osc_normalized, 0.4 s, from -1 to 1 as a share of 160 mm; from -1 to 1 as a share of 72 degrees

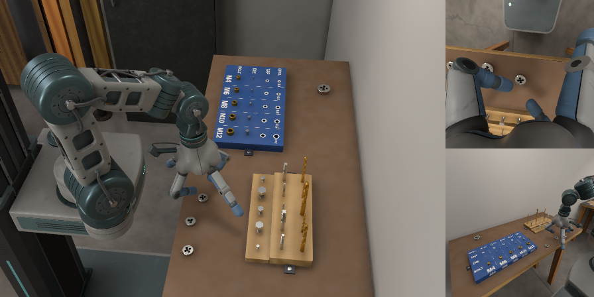R 353 -9 33, 9 -7 -99, 64 77 0, 38, tips 0 -28 127, 124 0 138, 0 29 128, -124 0 138. Base. Camera 510 -789 980, -9 70 -71, 99 12 -2

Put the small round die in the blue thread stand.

[0.000, 0.000, -0.051, 0.000, 0.000, 0.000, 0.57, 0.000, -0.002, 0.004, 0.000, 0.000, 0.000, 0.000, 0.003, 0.007, 0.000, 0.000, 0.000, 0.000, 0.000, 0.000]
